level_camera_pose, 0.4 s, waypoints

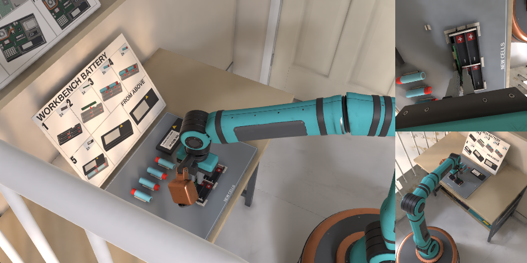R -3 1084 740, 0 100 0, 88 0 -47, 9. Camera 1940, 0 76 65, 100 0 0
R499771435500600500588500453009

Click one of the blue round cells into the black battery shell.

R499771435500600500588500453015
